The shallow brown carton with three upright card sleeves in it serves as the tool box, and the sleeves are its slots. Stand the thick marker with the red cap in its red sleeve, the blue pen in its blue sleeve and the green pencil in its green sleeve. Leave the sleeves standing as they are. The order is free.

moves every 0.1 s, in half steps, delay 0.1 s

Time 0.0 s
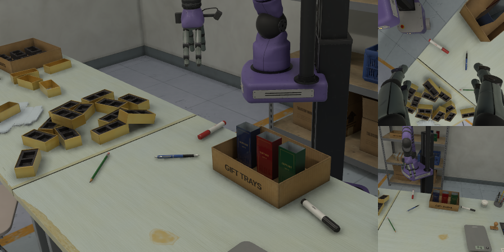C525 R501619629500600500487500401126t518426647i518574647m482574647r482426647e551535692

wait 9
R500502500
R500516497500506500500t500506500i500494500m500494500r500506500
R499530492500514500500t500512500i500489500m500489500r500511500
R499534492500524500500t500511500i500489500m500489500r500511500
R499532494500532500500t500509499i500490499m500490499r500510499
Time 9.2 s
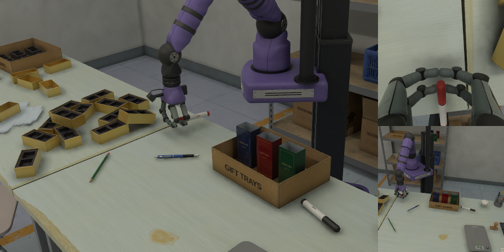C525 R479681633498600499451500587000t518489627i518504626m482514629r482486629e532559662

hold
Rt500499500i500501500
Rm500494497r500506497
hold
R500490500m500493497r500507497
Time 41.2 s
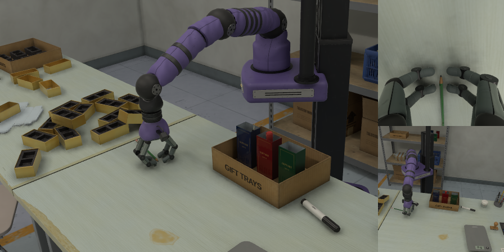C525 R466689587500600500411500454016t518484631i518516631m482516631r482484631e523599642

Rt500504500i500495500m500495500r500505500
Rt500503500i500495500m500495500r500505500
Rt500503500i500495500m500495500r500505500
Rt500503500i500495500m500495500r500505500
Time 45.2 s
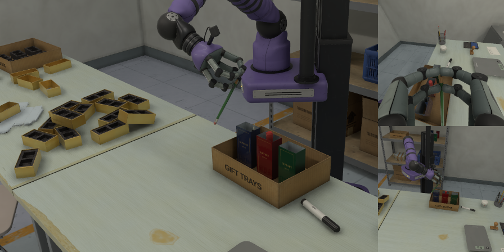C525 R533614553571544445439500421000t518492630i518505630m482509630r482492630e527566658

R586480457483488477500
R575486461486490482500
R564492466490494487500
R551494473494498491500
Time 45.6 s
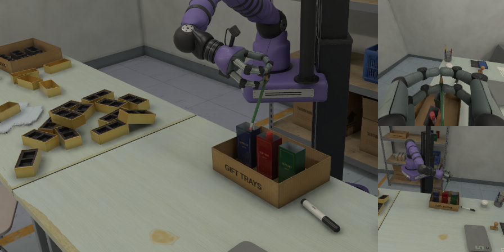C525 R550610544580528447445500417000t518492630i518505630m482509630r482492630e528571653

R536498482498498496500
R519498492
hold
hold
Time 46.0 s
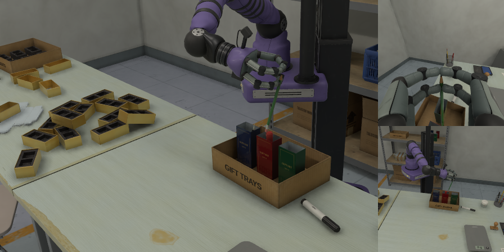C525 R555610542581526448446500416000t518492630i518505630m482509630r482492630e530572651

Rt500502500i500497499
R503500500498500499500
R517498491495500494500
R535498481493500487500t500502499
R544504476489500482500
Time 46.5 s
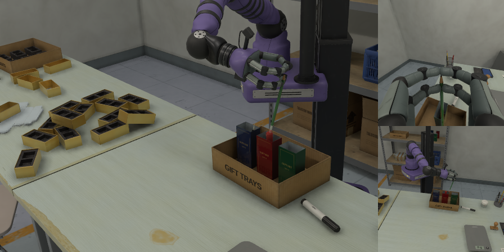C525 R559609539582520447446500416000t518492631i518505630m482509630r482492630e529574650

R543512477486500479500t500501499e500530480
R525530487489502484500
R508546496496502492500
R499554502498500496500
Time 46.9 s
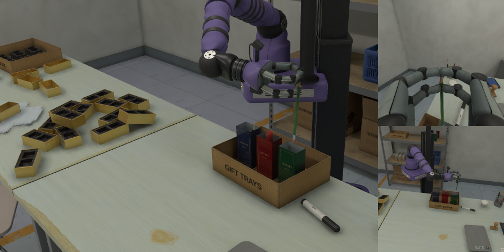C525 R565615536583507445445500416000t518492630i518505630m482509630r482492630e528580646

R499560502i500498499
R499570502
R498582503
R499584502
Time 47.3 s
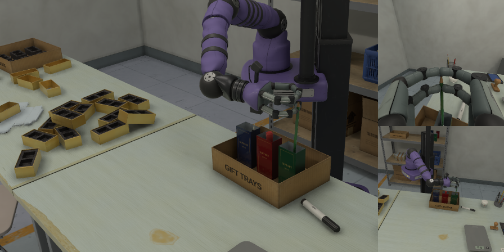C525 R565631536584506446445500416000t518492630i518505630m482509630r482492630e525589643

R499578502
R499562502
R499544502
R499522502
